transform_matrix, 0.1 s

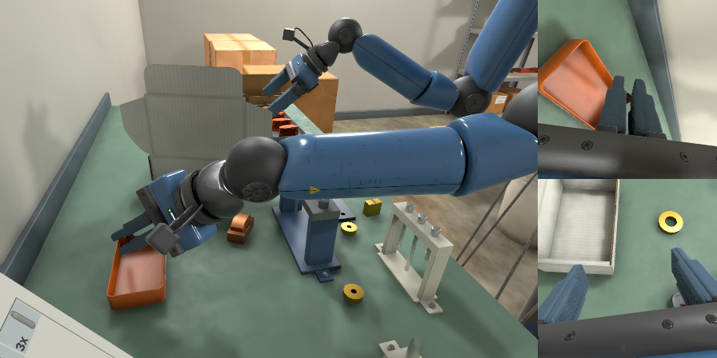R 608 -298 157, 72 -6 -69, 8 -98 17, 94. L 821 161 89, 80 -16 -58, 49 -41 77, 10. Base. Camera 646 540 399, -4 -87 -49, -100 3 3
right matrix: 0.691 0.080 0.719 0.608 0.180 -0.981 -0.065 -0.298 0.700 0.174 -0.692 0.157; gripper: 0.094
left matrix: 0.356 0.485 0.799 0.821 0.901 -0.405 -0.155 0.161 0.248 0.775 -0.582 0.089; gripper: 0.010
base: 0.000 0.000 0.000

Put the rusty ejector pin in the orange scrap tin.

right matrix: 0.691 0.079 0.719 0.608 0.180 -0.982 -0.065 -0.298 0.700 0.174 -0.692 0.157
left matrix: 0.356 0.486 0.798 0.819 0.901 -0.405 -0.155 0.161 0.248 0.774 -0.583 0.073; gripper: 0.000
